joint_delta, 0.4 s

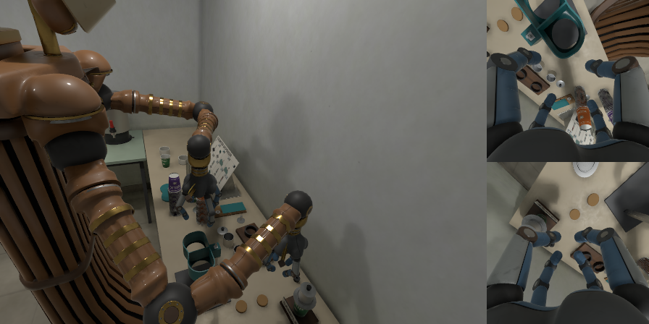R joints 71 59 -77 101 60 -106 -68, 634 -480 242, 0 0 -100, 0 100 0, 44, tips 0 -32 179, 31 0 178, 0 31 178, -31 0 178. L joints 0 81 -90 113 81 -93 124, 412 -203 320, 1 -2 -100, -98 -20 -1, 90, tips 0 58 179, 78 0 179, 0 -51 179, -80 0 179. Torso joints 428. Base. Camera 237 -869 948, 40 77 -50, 91 -40 10

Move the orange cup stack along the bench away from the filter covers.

R500500500500500500500501t500500500i500500500m500500500r500500500 L627519490580525502174483t500489500i496500500m500504500r504500500 B500500500
